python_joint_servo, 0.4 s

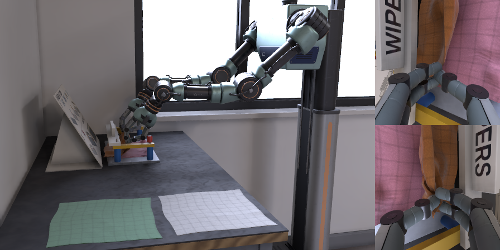R joints 41 -10 50 6 -59 -3, 736 -88 73, 51 25 -82, 85 3 53, 0, tips 0 -5 142, 12 5 143, -12 8 145. L joints 39 -11 54 3 -59 1, 732 89 73, 53 -22 -82, -84 -3 -54, 0, tips 0 3 145, 12 -2 146, -12 -3 146. Torso joints 761. Base. Camera 817 1583 426, -20 -96 -19, -98 20 1
right.servo_j([0.713, -0.167, 0.872, 0.105, -1.024, -0.057])
right.gripper.move(0.000)
right.move_thumb(0.000, -0.005, 0.142)
right.move_index(0.012, 0.005, 0.143)
right.move_middle(-0.012, 0.008, 0.145)
left.servo_j([0.673, -0.183, 0.936, 0.048, -1.028, 0.024])
left.gripper.move(0.000)
left.move_thumb(0.000, 0.003, 0.145)
left.move_index(0.012, -0.002, 0.146)
left.move_middle(-0.012, -0.003, 0.146)
torso.move(0.761)
base.move(0.000, 0.000, 0.000)

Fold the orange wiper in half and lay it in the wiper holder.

right.servo_j([0.706, -0.167, 0.880, 0.108, -1.038, -0.055])
right.move_thumb(0.000, 0.016, 0.127)
right.move_index(0.012, -0.011, 0.135)
right.move_middle(-0.012, -0.013, 0.135)
left.servo_j([0.662, -0.184, 0.951, 0.049, -1.047, 0.026])
left.move_thumb(0.000, -0.026, 0.124)
left.move_index(0.012, 0.020, 0.132)
left.move_middle(-0.012, 0.020, 0.133)
